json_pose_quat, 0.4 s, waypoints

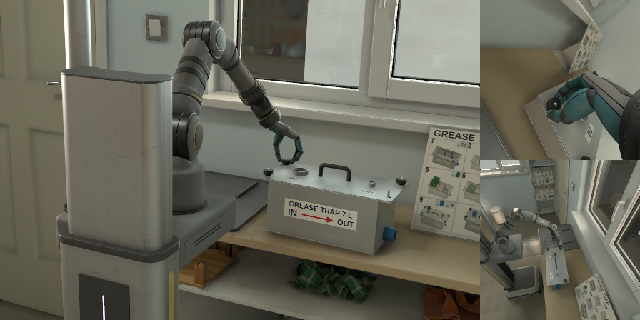R 554 -80 171, 0 0 -100, 33 -94 0, 23, tips 12 20 104, 18 57 105, 3 54 104. Base. Camera -1167 -706 692, 88 39 -28, 42 -91 3
{"arm": {"position": [0.554, -0.080, 0.171], "rotation": [0.001, -0.986, -0.167, 0.001], "gripper": 0.023, "thumb": [0.012, 0.020, 0.104], "index": [0.018, 0.057, 0.105], "middle": [0.003, 0.054, 0.104]}, "base": [0.000, 0.000, 0.000]}

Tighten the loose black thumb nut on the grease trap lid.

{"arm": {"position": [0.554, -0.081, 0.170], "rotation": [0.000, -0.897, -0.442, 0.002], "gripper": 0.026, "thumb": [0.012, 0.020, 0.103], "index": [0.018, 0.058, 0.105], "middle": [0.003, 0.057, 0.104]}}
